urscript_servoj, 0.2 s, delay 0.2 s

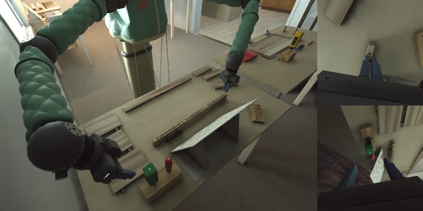R joints 75 55 -71 58 105 -90 -87, 908 -593 354, -1 44 -90, -100 0 1, 70. L joints 77 44 -107 104 74 -67 -24, 706 192 103, 0 0 -100, 100 2 0, 6. Torso joints 869. Base. Camera 1155 -610 782, -62 38 -69, 57 82 -7
servoj([1.3084, 0.9547, -1.2370, 1.0167, 1.8307, -1.5783, -1.5264]) # right
rq_move(93) # right
servoj([1.3471, 0.7624, -1.8720, 1.8064, 1.2859, -1.1719, -0.4221]) # left
rq_move(241) # left
set_torso([0.869])
set_base([0.000, 0.000, 0.0000])

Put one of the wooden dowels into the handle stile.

servoj([1.3384, 0.7590, -1.8727, 1.7994, 1.2806, -1.1647, -0.4241]) # left
rq_move(255) # left
set_base([0.000, 0.000, 0.0001])
